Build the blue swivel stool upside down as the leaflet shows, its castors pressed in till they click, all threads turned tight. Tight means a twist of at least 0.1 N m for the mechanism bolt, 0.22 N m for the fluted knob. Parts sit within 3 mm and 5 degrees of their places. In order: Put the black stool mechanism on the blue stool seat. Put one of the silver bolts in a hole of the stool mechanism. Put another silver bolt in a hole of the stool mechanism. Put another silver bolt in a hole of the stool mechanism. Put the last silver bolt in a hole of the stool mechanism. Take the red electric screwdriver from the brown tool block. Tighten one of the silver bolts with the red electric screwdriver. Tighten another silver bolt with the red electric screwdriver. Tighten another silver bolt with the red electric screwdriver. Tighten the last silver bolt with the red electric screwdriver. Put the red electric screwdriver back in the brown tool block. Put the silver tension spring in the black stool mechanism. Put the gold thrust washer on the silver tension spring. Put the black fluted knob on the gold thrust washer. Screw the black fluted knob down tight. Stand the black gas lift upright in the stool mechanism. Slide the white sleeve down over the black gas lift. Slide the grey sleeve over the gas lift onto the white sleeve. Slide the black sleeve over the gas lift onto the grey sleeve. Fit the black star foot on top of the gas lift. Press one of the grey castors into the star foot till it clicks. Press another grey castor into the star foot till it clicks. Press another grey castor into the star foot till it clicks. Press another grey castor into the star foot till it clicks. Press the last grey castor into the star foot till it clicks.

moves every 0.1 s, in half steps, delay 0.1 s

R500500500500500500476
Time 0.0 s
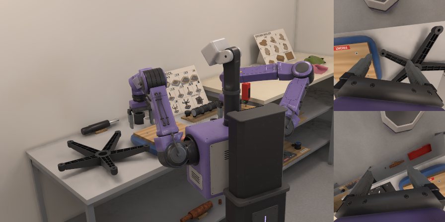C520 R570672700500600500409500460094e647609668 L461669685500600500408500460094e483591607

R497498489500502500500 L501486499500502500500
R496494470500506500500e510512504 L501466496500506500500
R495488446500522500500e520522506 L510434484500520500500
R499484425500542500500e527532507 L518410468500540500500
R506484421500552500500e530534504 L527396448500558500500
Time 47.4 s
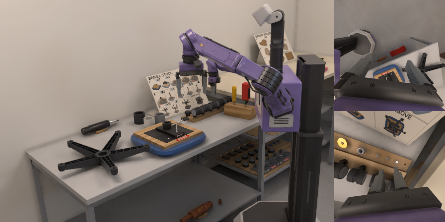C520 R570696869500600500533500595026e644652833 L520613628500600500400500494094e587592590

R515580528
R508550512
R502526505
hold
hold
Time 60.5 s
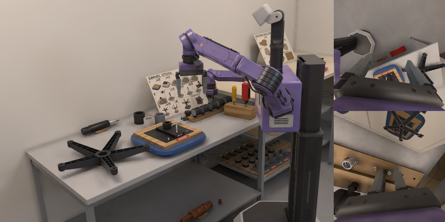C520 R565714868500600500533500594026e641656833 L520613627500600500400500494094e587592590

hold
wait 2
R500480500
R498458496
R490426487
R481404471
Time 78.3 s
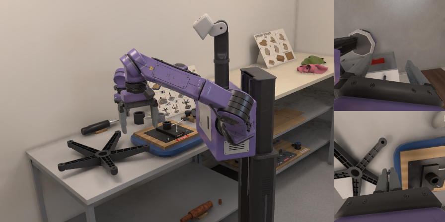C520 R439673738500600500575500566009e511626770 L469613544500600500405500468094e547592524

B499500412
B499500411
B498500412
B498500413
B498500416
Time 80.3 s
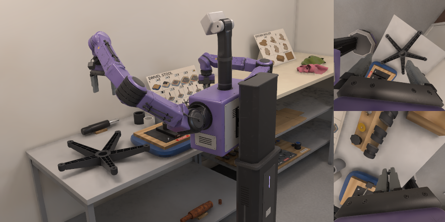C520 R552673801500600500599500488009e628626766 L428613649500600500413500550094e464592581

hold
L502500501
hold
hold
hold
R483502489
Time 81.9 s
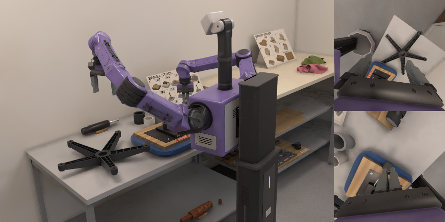C520 R517678778501600501599499490009e601612771 L428613648500600500413500549094e464592580

R387520428499498502500
R387522428
R387524428499498502500
R390526427501498503500
R390528427
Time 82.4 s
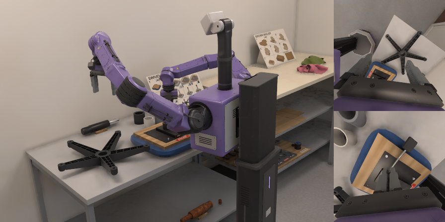C520 R493683763501600500600499491009e577610769 L428613648500600500413500549094e464592580

R391532429501498503500
R390536430499498502500
R394542432
R400548437
R422550451501498503500
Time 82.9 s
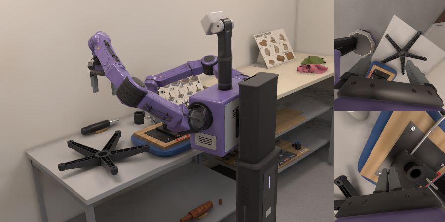C520 R471690748501600500600499492009e553616760 L428613648500600500413500549094e464592580

R448548467
R475532484
R489518495
hold
hold
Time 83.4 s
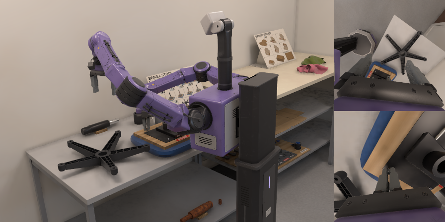C520 R462698742500600500600500493009e542622753 L428613648500600500413500549094e464592580

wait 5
R502500501
R502502504
R502506504
R501512503
R500514500
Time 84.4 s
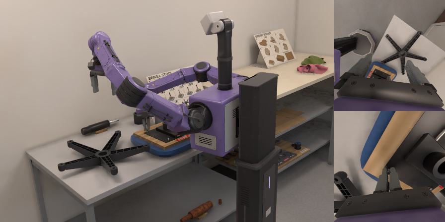C520 R462698743500600500600500493009e542623753 L428613648500600500413500549094e464592580

R500516500
R500518500
R500522500
hold
hold
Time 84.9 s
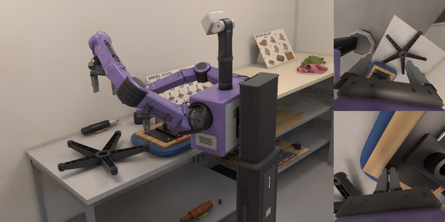C520 R462699743500600501600501493009e542623753 L428613648500600500413500549094e464592580

R502522501
hold
hold
R502500501500500500516
hold
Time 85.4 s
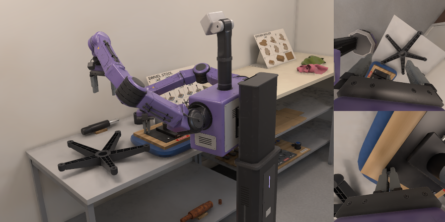C520 R462702743500600500600500493009e542625753 L428613648500600500413500549094e464592580

hold
hold
hold
hold
R500478500
R500454500
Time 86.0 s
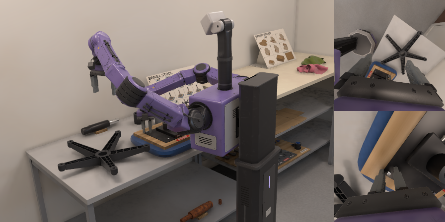C520 R462702743500600501600500493025e542625753 L428613648500600500413500549094e464592580

R505418503500504500500
R515392507500510500500
R526376514500518500500
R541374521502524501540
R556382528501532503540
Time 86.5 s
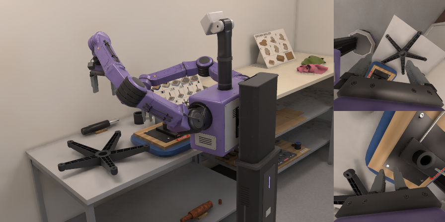C520 R465683745500600501599500487025e546616754 L428613648500600500413500549094e464592580

R569390537501540503536
R582400543501546503500
R591408546501550503500
R598420551501552503500
R605428555501552503500
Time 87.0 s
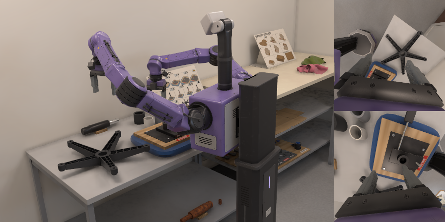C520 R478662752497600502592503461070e563603760 L428613648500600500413500549094e464592580

R608438557501550503500
R613446557501550503500
R616454560501552503500
R618460561500552504500
R620466562500552504500
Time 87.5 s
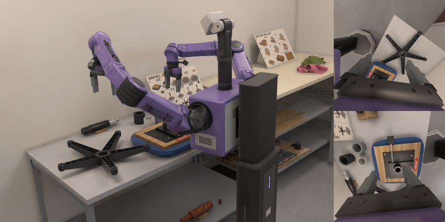C520 R503648765495600504568507427070e587599765 L428613648500600500413500549094e464592580

R620472562500552504500
R622476561500552504500
R622482561500552504500
R624486562500550504500
R623490564498550503500
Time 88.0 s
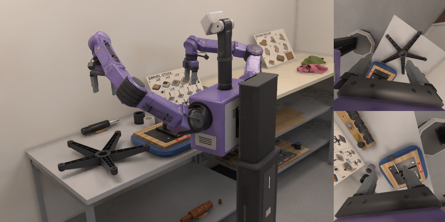C520 R529642778492599506536509407070e612605766 L428613648500600500413500549094e464592580

R623492564498550503500e579586496
R621496563498552503500e570596495
R623500564498552506500e559604493
R623504564498552506500
R625506565497552505500
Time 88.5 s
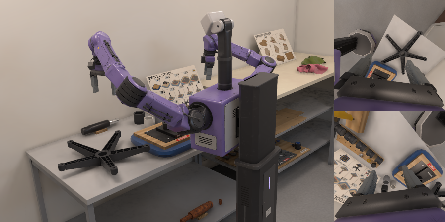C520 R552640790490599508504509400070e630623764 L428613648500600500413500549094e464592580

R624510562497552505500e541574476 Le500500500
R623514564497552505500e542560472
R624518562497552505500e547542463
R626520563497552505500e542528463
R624524562497550505500e542522460
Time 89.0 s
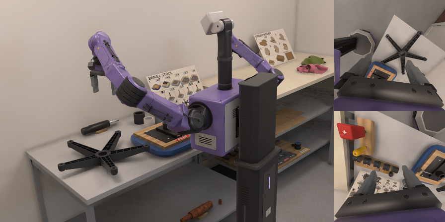C520 R580643804487599510464505407070e639639759 L428613648500600500413500549094e464592580

R621530563497546505500e539516461
R620536562497540505500e536512461
R616546560498532503500e528518468
R608554554499524502500
R583560541
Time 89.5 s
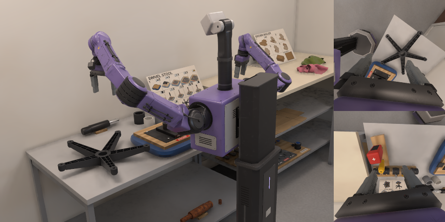C520 R603649816486598511439500421070e647643751 L428613648500600500413500549094e464592580

R556558528500506500500
R527540513
R511520505
hold
hold
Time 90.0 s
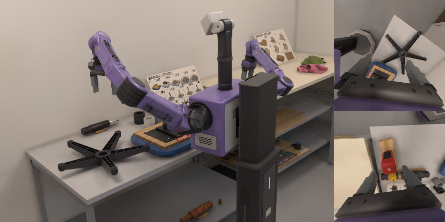C520 R614659822486598512434499424070e649647748 L428613648500600500413500549094e464592580

hold
R502500501
hold
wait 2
R497506501502498501500
R496514502502496501500
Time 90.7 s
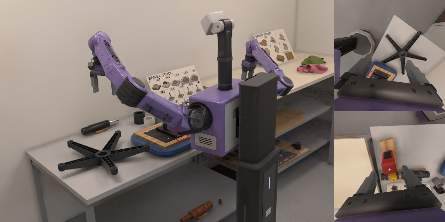C520 R615659822486598512434500424070e649647748 L428613648500600500413500549094e464592580

R496530502
R497548501
R499568502
R500578500
R500578500
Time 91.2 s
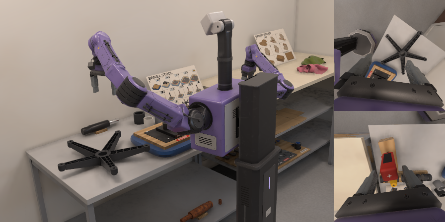C520 R614668822485598512436500423070e650651746 L428613648500600500413500549094e464592580

R498568499
R498546499
hold
hold
hold
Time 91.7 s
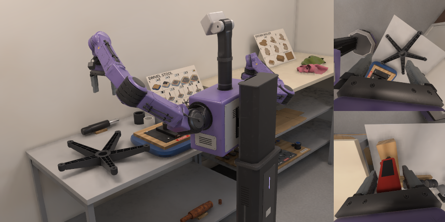C520 R614679822485598512436500423070e650658743 L428613648500600500413500549094e464592580

R500500500500500500460
R500500500500500500460
R500500500500500500460
R500500500500500500490
R500500500500500500490
R500500500500500500490
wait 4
R500480500
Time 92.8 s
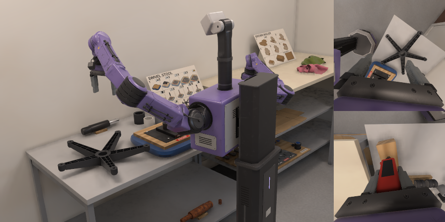C520 R614679822485598512436500423046e650658743 L428613648500600500413500549094e464592580

R500458500
R500432500
R500416500
R496408500
R488408500
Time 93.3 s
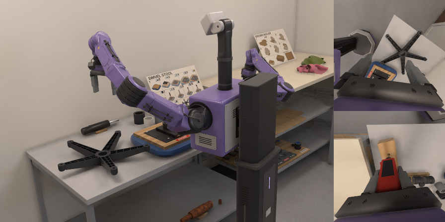C520 R614670822485598512436500423046e650654745 L428613648500600500413500549094e464592580

R460412503501498498500
R430414505501494498500
R400420505501490498500
R383426501498486499500
R373434495498480499500
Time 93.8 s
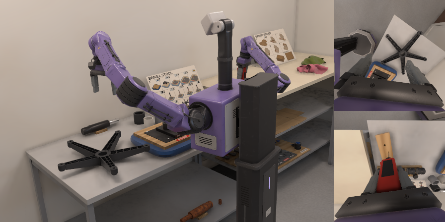C520 R605652823486598512438500422046e645643753 L428613648500600500413500549094e464592580

R371438491499474497500
R370442484501470498500
R370444477501470498500
R370448470500468500500
R372450463498468499500
